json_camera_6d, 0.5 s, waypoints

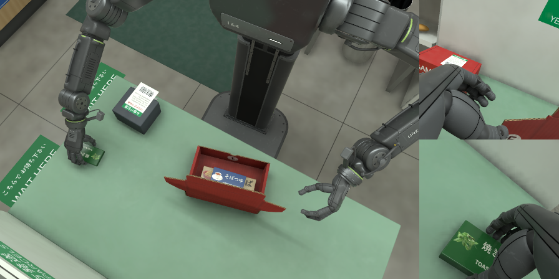R -412 45 1120, 14 45 88, -35 85 -38, 61, tips 13 3 105, 17 76 106, 3 76 106, -11 76 102, -22 72 92. L 245 161 851, -87 22 45, -5 -93 36, 36, tips 13 -15 105, 18 -64 106, 4 -64 105, -10 -64 102, -23 -66 92. Base. Camera 1080, 1 -37 -93
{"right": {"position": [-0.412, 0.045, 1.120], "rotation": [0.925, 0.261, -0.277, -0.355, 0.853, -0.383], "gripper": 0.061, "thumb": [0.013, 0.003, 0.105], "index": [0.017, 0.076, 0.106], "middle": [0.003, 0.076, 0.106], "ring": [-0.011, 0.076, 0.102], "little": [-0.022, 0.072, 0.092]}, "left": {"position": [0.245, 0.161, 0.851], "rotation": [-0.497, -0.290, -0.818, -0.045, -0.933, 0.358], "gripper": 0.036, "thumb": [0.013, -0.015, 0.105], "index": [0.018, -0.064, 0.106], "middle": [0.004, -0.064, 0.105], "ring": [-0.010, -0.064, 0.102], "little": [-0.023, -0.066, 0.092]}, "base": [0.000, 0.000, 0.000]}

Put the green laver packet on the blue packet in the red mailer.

{"right": {"position": [-0.412, 0.048, 1.125], "rotation": [0.925, 0.261, -0.276, -0.355, 0.853, -0.383], "gripper": 0.039, "thumb": [0.013, 0.020, 0.104], "index": [0.017, 0.069, 0.106], "middle": [0.003, 0.070, 0.105], "ring": [-0.011, 0.071, 0.102], "little": [-0.023, 0.072, 0.092]}, "left": {"position": [0.245, 0.161, 0.851], "rotation": [-0.497, -0.290, -0.818, -0.045, -0.933, 0.358], "gripper": 0.036, "thumb": [0.013, -0.015, 0.105], "index": [0.018, -0.064, 0.106], "middle": [0.004, -0.063, 0.105], "ring": [-0.010, -0.065, 0.102], "little": [-0.023, -0.066, 0.092]}, "base": [0.000, 0.000, 0.000]}
